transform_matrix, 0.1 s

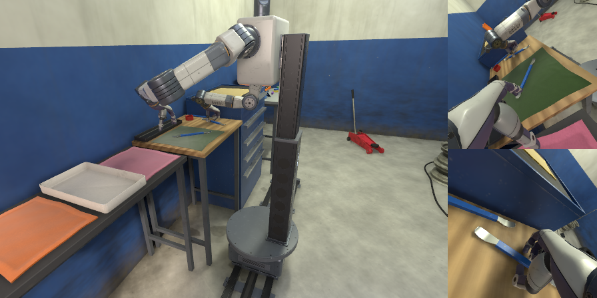R 453 -259 844, 0 0 -100, -34 -94 0, 14, tips 18 26 106, 17 67 108, 7 43 74, -10 40 66, -21 39 59. L 467 217 967, 0 0 -100, -2 100 0, 96, tips 15 12 123, 23 -106 124, 6 -106 125, -10 -40 66, -21 -39 60. Base. Camera -284 1140 1343, 39 -83 -41, -91 -41 -3
right matrix: 0.940 -0.341 -0.004 0.453 -0.341 -0.940 -0.002 -0.259 -0.003 0.004 -1.000 0.844; gripper: 0.014; thumb: 0.018 0.026 0.106; index: 0.017 0.067 0.108; middle: 0.007 0.043 0.074; ring: -0.010 0.040 0.066; little: -0.021 0.039 0.059
left matrix: -1.000 -0.021 0.002 0.467 -0.021 1.000 0.002 0.217 -0.002 0.002 -1.000 0.967; gripper: 0.096; thumb: 0.015 0.012 0.123; index: 0.023 -0.106 0.124; middle: 0.006 -0.106 0.125; ring: -0.010 -0.040 0.066; little: -0.021 -0.039 0.060
base: 0.000 0.000 0.000

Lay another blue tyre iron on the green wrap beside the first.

right matrix: 0.940 -0.341 -0.004 0.453 -0.341 -0.940 0.000 -0.259 -0.003 0.001 -1.000 0.836; index: 0.017 0.068 0.108
left matrix: -1.000 -0.021 0.002 0.467 -0.021 1.000 0.002 0.218 -0.002 0.002 -1.000 0.967; little: -0.021 -0.038 0.060
